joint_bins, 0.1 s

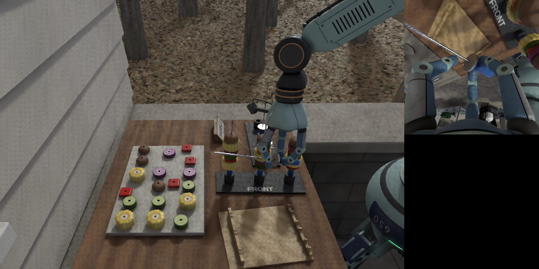R joints 31 1 119 21 55 137, 332 -141 183, 8 19 -98, -100 3 -8, 27, tips 0 -36 146, 22 9 151, -3 4 144. Torso joints 211. Base. Camera 724 314 656, -31 -76 -57, -92 38 -1

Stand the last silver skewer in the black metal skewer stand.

144 123 127 139 132 103 21 128 128 128 128 128 128 128 128 128 128 128 128 128
